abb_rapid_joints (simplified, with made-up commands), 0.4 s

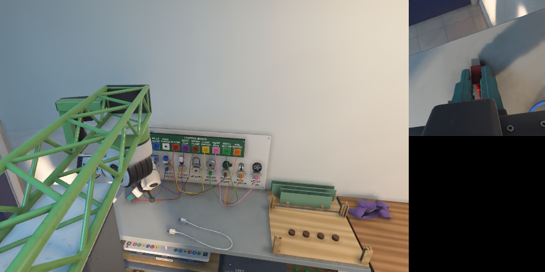R joints -52 71 117 95 -29 -93 -129, 782 162 22, 26 66 -70, 93 -37 0, 15. Torso joints 540. Base. Camera -387 -212 930, 91 -4 -42, -4 -100 0
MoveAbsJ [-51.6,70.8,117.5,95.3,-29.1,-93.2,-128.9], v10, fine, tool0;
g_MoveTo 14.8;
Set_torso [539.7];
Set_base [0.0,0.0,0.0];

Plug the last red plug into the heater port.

MoveAbsJ [-54.8,75.8,116.7,106.5,-33.3,-96.3,-128.8], v150, fine, tool0;
g_MoveTo 0.0;
Set_base [0.1,0.0,0.0];
